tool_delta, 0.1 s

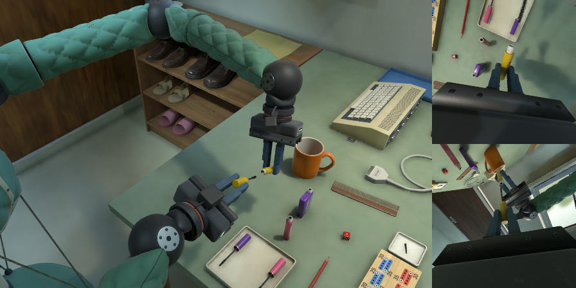R 39 526 492, 66 15 74, -68 -30 67, 15. L 127 606 620, -6 94 -33, -85 13 51, 15. Camera 759, 0 65 76, 100 1 0

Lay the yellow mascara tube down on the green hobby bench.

R513490494503502531485 L493505512505513492485
